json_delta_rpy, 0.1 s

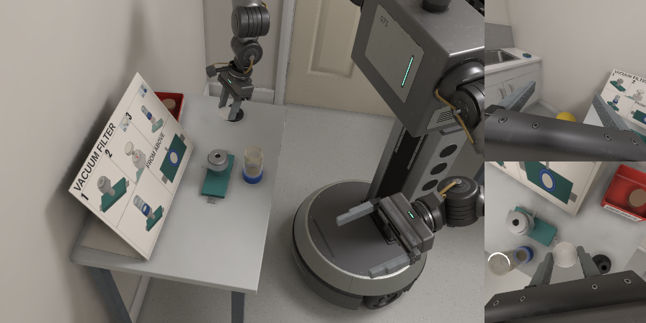R 535 -151 142, 29 7 -95, 22 -98 0, 46. L 486 475 364, 98 2 -19, 1 -100 -7, 110. Base. Camera 846 814 1133, -22 -60 -77, -94 33 2

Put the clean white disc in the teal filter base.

{"right": {"position": {"x": 10.8, "y": 19.3, "z": 3.7}, "rotation": {"roll": 0.1, "pitch": 0.0, "yaw": 2.3}, "grip": 0.33}}
